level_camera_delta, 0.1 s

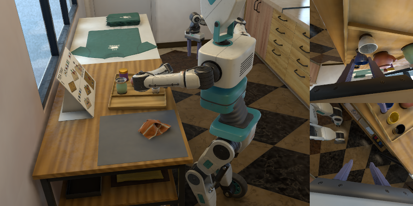R 234 883 1983, 0 100 0, -71 0 70, 67. L -25 990 1842, -26 65 71, -94 0 -34, 52. Base. Camera 1872, -2 53 85, 100 3 0

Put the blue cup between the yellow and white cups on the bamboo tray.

R500500500 L498509501500500500496 B500500500
